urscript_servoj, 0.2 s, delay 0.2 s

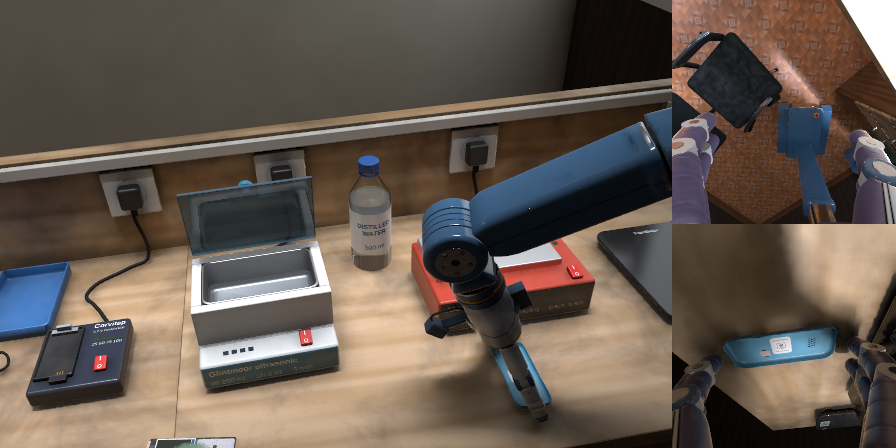R joints 158 68 114 -87 -84 81, 357 -497 21, -32 -29 -90, 62 -78 4, 124, tips 0 -71 145, 12 70 147, -12 70 147. L joints 161 0 85 0 -75 90, 547 225 290, 0 0 -100, 0 -100 0, 126, tips 0 75 145, 12 -74 147, -12 -74 147. Torso joints 778. Camera 202 72 623, 51 -65 -56, -81 -59 -6
servoj([2.7506, 1.1820, 1.9929, -1.5173, -1.4706, 1.4067]) # right
rq_move(4) # right
set_thumb([0.000, -0.071, 0.145]) # right
set_index([0.012, 0.070, 0.147]) # right
set_middle([-0.012, 0.070, 0.147]) # right
servoj([2.8073, 0.0006, 1.4879, -0.0002, -1.3031, 1.5707]) # left
rq_move(0) # left
set_thumb([0.000, 0.075, 0.145]) # left
set_index([0.012, -0.074, 0.147]) # left
set_middle([-0.012, -0.074, 0.147]) # left
set_torso([0.778])

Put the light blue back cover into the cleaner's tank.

servoj([2.7391, 1.1898, 1.9939, -1.5299, -1.4639, 1.4108]) # right
set_index([0.012, 0.070, 0.146]) # right
set_middle([-0.012, 0.070, 0.146]) # right
servoj([2.8068, -0.0012, 1.4869, 0.0007, -1.3037, 1.5710]) # left
